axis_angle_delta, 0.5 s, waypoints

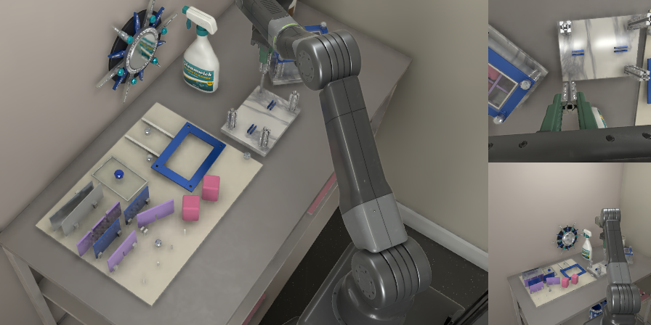R 622 -423 173, -1 1 -100, -3 100 1, 19. Base. Camera 78 642 1445, 26 -49 -83, -82 -57 8

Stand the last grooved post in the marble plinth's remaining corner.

position: 0.0 0.0 -0.8; rotation: -0.73 -0.64 -0.23 0.3; gripper: 0.0
